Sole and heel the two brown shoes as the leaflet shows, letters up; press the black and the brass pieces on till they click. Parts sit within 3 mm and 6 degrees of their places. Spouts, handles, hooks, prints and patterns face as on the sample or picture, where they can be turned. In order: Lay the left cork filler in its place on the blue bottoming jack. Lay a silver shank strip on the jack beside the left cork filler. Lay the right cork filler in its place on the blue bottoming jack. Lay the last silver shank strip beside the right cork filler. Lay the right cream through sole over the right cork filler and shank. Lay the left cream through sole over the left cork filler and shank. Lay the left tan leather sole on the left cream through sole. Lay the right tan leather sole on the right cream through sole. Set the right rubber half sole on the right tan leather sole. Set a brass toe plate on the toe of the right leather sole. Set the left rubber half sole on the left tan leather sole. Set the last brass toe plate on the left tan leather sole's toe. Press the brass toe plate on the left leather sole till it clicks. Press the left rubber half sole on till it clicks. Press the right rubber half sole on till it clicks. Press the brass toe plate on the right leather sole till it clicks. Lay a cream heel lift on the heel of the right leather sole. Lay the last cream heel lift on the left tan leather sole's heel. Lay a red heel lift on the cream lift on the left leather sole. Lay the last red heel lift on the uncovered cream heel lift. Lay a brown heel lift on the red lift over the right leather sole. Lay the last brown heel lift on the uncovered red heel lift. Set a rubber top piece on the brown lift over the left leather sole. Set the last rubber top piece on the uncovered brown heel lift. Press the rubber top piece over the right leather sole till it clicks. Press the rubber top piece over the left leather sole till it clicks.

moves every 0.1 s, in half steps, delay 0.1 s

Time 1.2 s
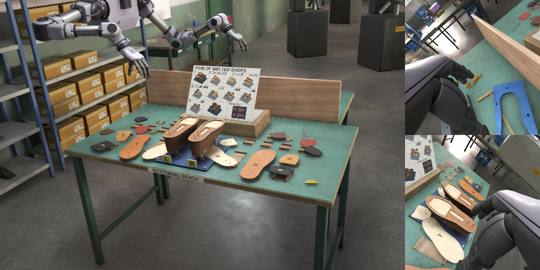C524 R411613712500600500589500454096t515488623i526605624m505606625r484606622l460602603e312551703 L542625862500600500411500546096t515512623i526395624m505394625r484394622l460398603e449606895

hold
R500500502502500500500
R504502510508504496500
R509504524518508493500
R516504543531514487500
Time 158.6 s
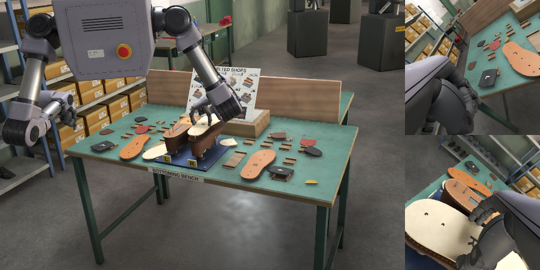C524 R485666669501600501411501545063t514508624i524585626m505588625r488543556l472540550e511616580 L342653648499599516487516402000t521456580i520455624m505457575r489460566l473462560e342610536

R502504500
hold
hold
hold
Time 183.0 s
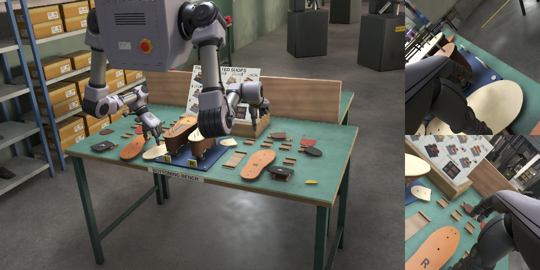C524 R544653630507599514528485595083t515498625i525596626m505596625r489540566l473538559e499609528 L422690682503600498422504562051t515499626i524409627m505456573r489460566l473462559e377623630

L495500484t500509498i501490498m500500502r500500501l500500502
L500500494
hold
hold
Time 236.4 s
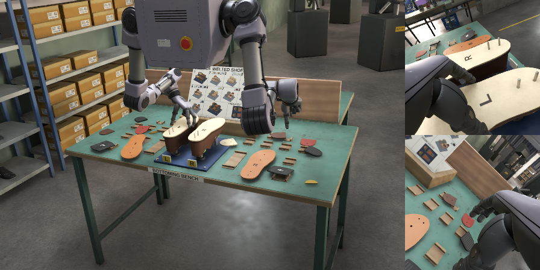C524 R578653630507599514528484595083t515498625i525596626m505596625r489540566l473538559e533609528 L459674692485595472409498542094t514508624i525402627m505396625r489460560l473461554e418623644

L500490502r500500505l500501505
L502478504i500497499r500500504
L505466512i500498499l500501504
L509458518
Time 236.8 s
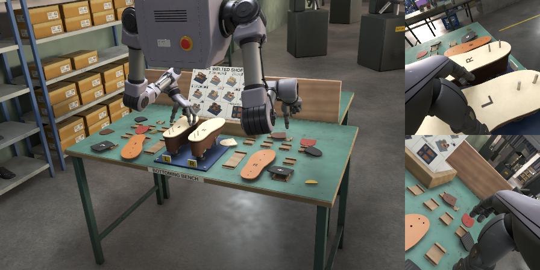C524 R578653630507599514528484595083t515498625i525596626m505596625r489540566l473538559e533609528 L460671692485595472409498542096t515510624i526399626m505396625r489460565l473462558e417623644

L511460523
L509468518
L506482510
hold
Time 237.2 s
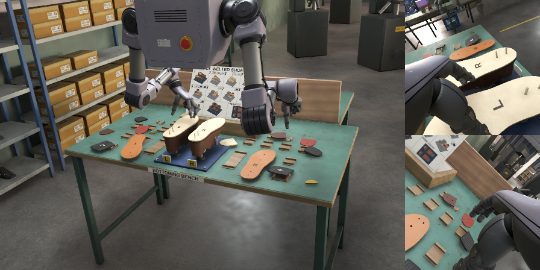C524 R578653630507599514528484595083t515498625i525596626m505596625r489540566l473538559e533609528 L462663697485595473409498542096t515510624i525401626m505396625r489460566l473462560e418622649

L500500500
hold
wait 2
Lm500501500
Lt500501500m500515499
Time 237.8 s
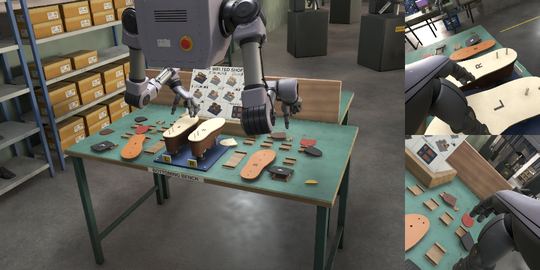C524 R578653630507599514528484595083t515498625i525596626m505596625r489540566l473538559e533609528 L462663697485595472409498542096t515510624i525401626m505396625r489460566l473462560e418622649

Li501495498m500540487
Lt500502499m500554464
Li501494498m500543453
Lm500520463
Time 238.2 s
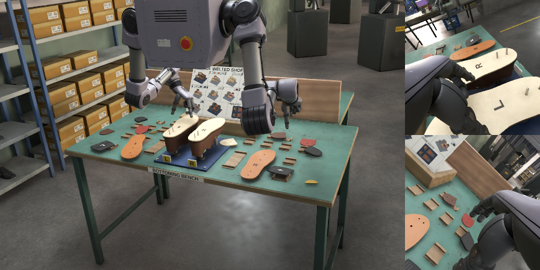C524 R578653630507599514528484595083t515498625i525596626m505596625r489540566l473538559e533609528 L462663697485595472409498542073t515511623i525400626m505446602r489460566l473462560e418622649

Lt500501500
hold
hold
L505504512504498496500
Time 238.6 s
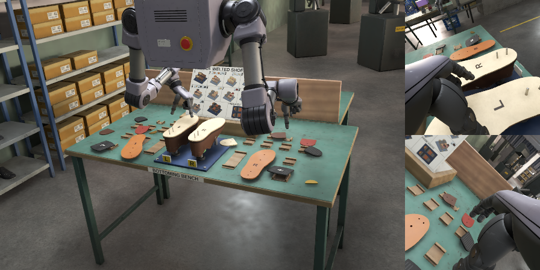C524 R578653630507599514528484595083t515498625i525596626m505596625r489540566l473538559e533609528 L462663697485595472409498542071t515513623i526398625m505456575r489460566l473462560e418622649

L511506527510498492500
L516510541518496491500
L520512553523496487500
L522514557525496487500
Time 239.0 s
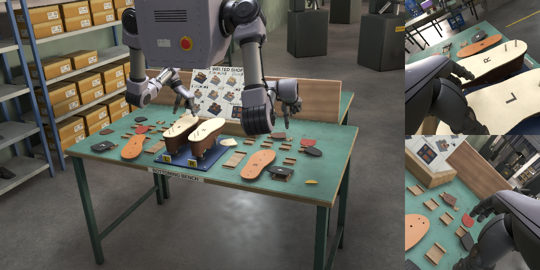C524 R578653630507599514528484595083t515498625i525596626m505596625r489540566l473538559e533609528 L465664703491598481408499540070t515512623i526398625m505456575r489460566l473462560e419622651

L522514555525496487500
L518512543521496489500
L513508531514496493500
L505506518508498496500
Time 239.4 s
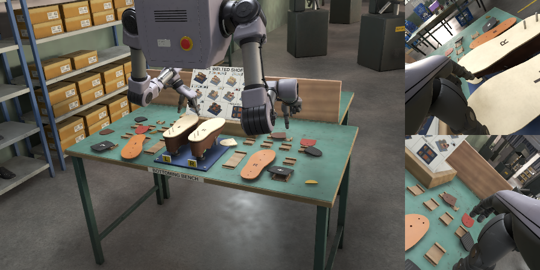C524 R578653630507599514528484595083t515498625i525596626m505596625r489540566l473538559e533609528 L469667715500600496407501537070t515512623i526398625m505456575r489460566l473462560e420621653

L504502506
L500500500502500500500
hold
hold
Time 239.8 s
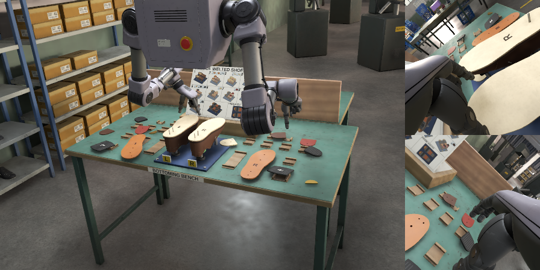C524 R578653630507599514528484595083t515498625i525596626m505596625r489540566l473538559e533609528 L470668716501600499407501537070t515512623i526398625m505456575r489460566l473462560e421621654

L500510500
L500520500
L500526498
L500526500
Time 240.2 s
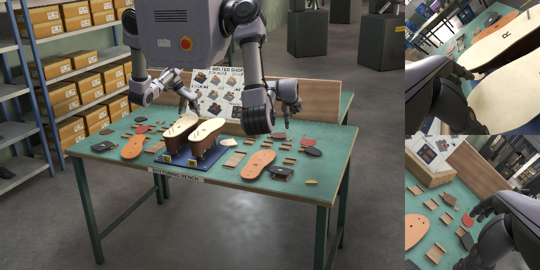C524 R578653630507599514528484595083t515498625i525596626m505596625r489540566l473538559e533609528 L470670716501600499407501537070t515512623i526398625m505456575r489460566l473462560e421621653

L500522500
L502514500
L504508498
L506502496
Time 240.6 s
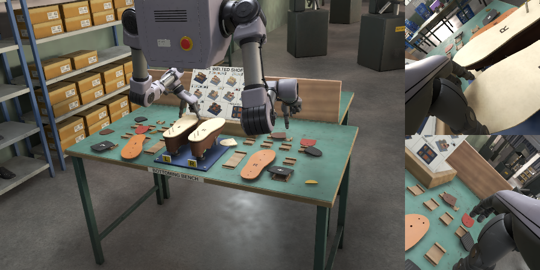C524 R578653630507599514528484595083t515498625i525596626m505596625r489540566l473538559e533609528 L470675716501600499407501537070t515512623i526398625m505456575r489460566l473462560e423622653

L506500496
L506500498
hold
hold
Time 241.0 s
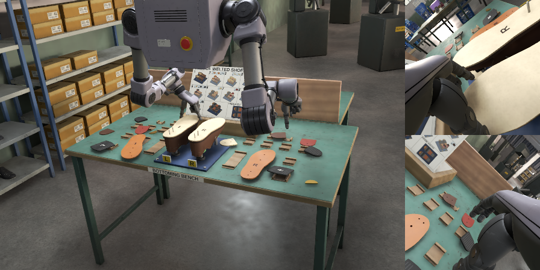C524 R578653630507599514528484595083t515498625i525596626m505596625r489540566l473538559e533609528 L471675716501600499407501537070t515512623i526398625m505456575r489460566l473462560e424622652

hold
L498498500
L496498502
L496490502
L498480500
L498468500
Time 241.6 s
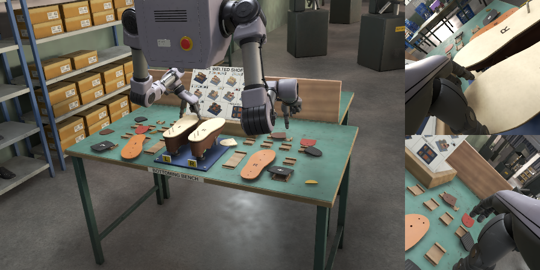C524 R578653630507599514528484595083t515498625i525596626m505596625r489540566l473538559e533609528 L471674716501600499407501537070t515512623i526398625m505456575r489460566l473462560e423622653

L498460500
L500460500
L502468500
L500482500
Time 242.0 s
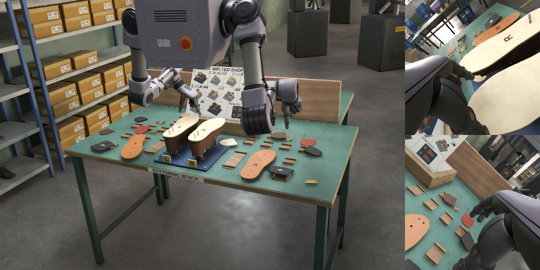C524 R578653630507599514528484595083t515498625i525596626m505596625r489540566l473538559e533609528 L470666716501600499407501537070t515512623i526398625m505456575r489460566l473462560e421621653

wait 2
L500500500
hold
Lm500500504
Lm500495522
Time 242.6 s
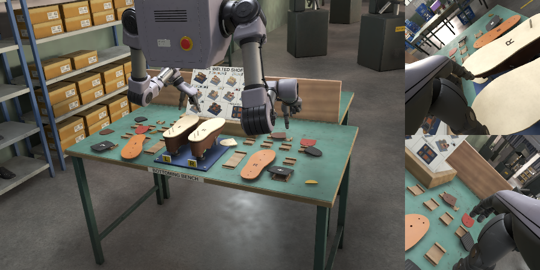C524 R578653630507599514528484595083t515498625i525596626m505596625r489540566l473538559e533609528 L471664716501600499407501537070t515512623i526398625m505456575r489460566l473462560e420621654

Lm500472543
Lm500449544
Lm500448527
Lm500463508
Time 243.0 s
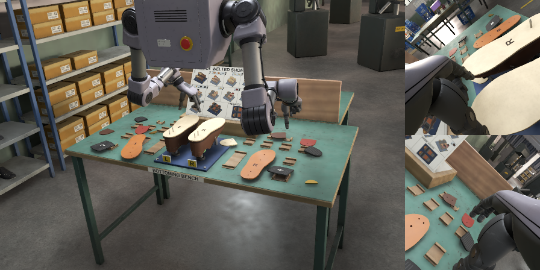C524 R578653630507599514528484595083t515498625i525596626m505596625r489540566l473538559e533609528 L470664716501600499407501537088t515512623i526398625m505421623r489460566l473462560e420621654

Lm500482500
hold
L498500500500498500500t500498501i500500499m500503500
L492500498500490500500t500495501i500503500
